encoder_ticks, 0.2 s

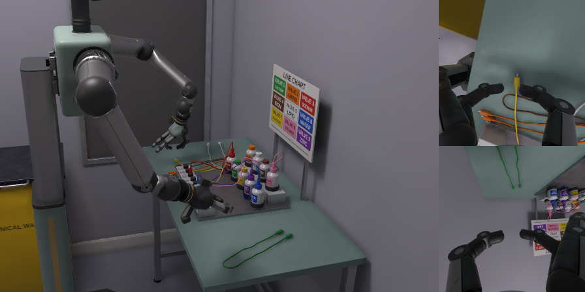R joints 40 102 -106 112 36 5 -16, 422 -505 228, 86 20 -47, -23 97 -1, 24, tips 0 -22 129, 23 99 132, 0 20 131, -23 102 129. L joints 78 40 -116 84 -70 -6 -31, 461 333 66, -18 18 -97, 96 23 -14, 23, tips 0 21 129, 23 -102 129, 0 -20 130, -23 -102 129. Torso joints 929. Base. Camera -59 -1771 993, 31 87 -39, 95 -32 3
2501,3212,841,3328,2453,2106,1866,24,0,-22,129,23,99,132,0,20,131,-23,102,129,2935,2498,723,3002,1255,1985,1693,23,0,21,129,23,-102,129,0,-20,130,-23,-102,129,929,0,0,2048

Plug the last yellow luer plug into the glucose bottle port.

2501,3211,842,3328,2453,2106,1866,24,0,-21,129,23,103,128,0,20,131,-23,102,130,2934,2497,723,3000,1256,1984,1694,23,0,21,129,23,-103,129,0,-20,130,-23,-102,129,929,0,0,2048
